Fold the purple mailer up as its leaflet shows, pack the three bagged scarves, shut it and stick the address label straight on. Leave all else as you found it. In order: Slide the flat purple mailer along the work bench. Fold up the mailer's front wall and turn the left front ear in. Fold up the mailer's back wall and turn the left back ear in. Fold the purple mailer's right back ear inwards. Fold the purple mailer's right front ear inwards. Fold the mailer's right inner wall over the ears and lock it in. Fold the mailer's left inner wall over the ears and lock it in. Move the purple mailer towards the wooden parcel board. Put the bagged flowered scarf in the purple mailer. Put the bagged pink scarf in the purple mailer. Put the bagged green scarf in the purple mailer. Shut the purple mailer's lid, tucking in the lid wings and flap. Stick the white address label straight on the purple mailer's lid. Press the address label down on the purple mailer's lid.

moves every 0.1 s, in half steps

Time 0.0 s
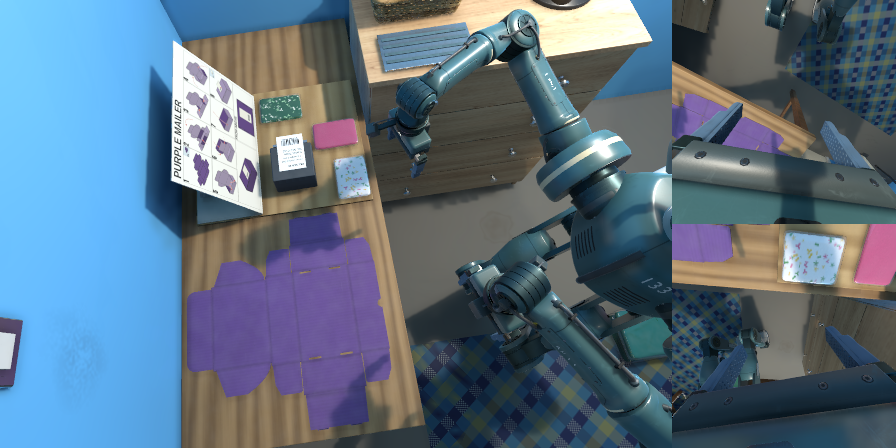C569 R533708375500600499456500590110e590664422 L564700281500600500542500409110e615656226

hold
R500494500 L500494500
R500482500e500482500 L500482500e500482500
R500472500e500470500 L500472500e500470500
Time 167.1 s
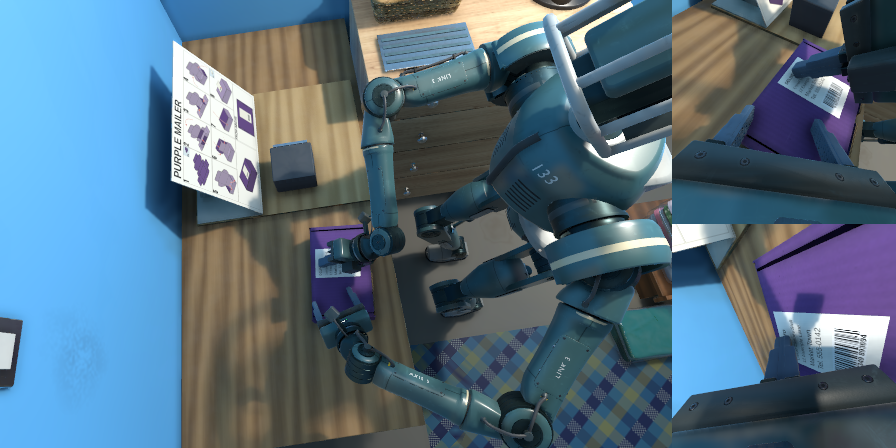C569 R481735314428569496569572504000e517669386 L487735294469563571592502538080e574693229

R536508504
R536508504
R536508506
R536508506
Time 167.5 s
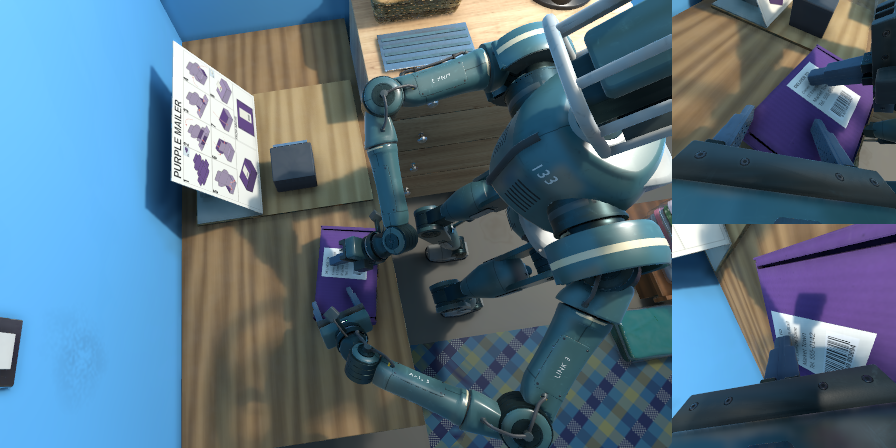C569 R488735315428570496570572504000e517669387 L487735294469563571592502538080e574693229

R538508507
R536508504
R534508506
R536508506
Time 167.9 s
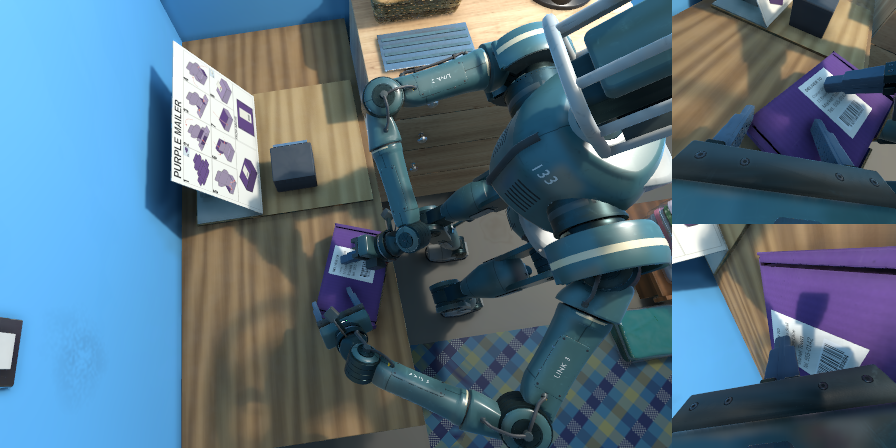C569 R495735316428569496569572504000e517670387 L487735294469563571592502538080e574693229

R538508507
R530508504
hold
hold
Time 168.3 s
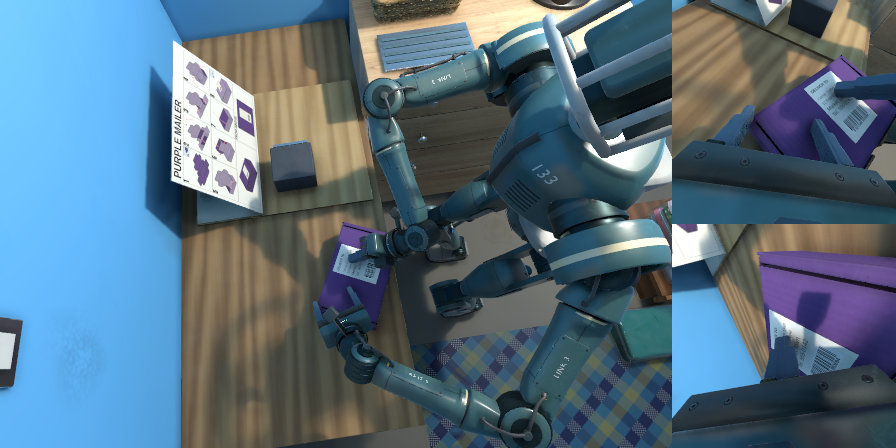C569 R499735317428569496569572504000e517670386 L487735294470563572592500538080e574693229

hold
R506486500 L502492496
R506460504500500496540 L505468492498500498530
R505436522500500500540 L511440481
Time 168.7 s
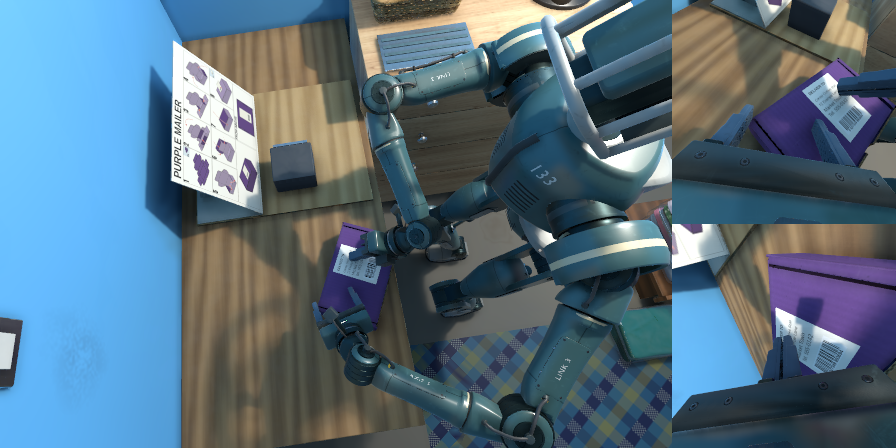C569 R500729318429570496570571504006e517668387 L488731293471564571592500538087e574692228

R511430543500500500540 L523428463
R516426559500502500540 L531424450
R516426565500502500540 L536426442
R516434559500500500540 L534434448
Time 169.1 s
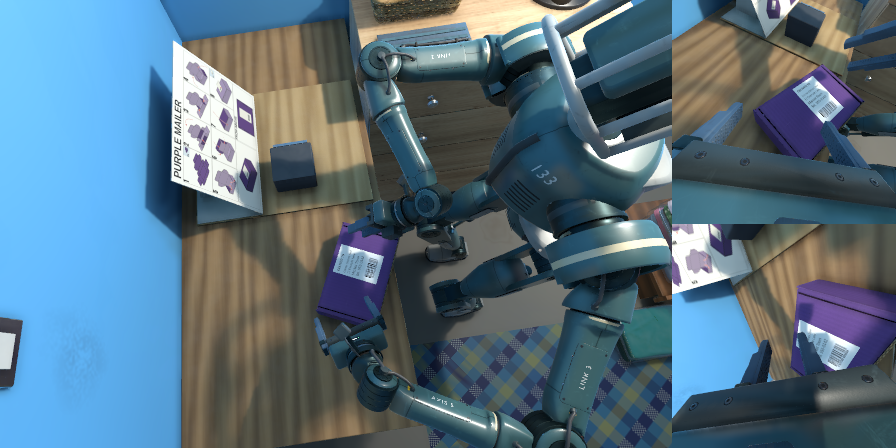C569 R503716329429570496570571504037e515658398 L494717283471564571592500538110e582684222

R513448549500500500540 L527446458
R506470528500500500540 L514470475
R501490510502500500540
R500500500502502500540 L500502500
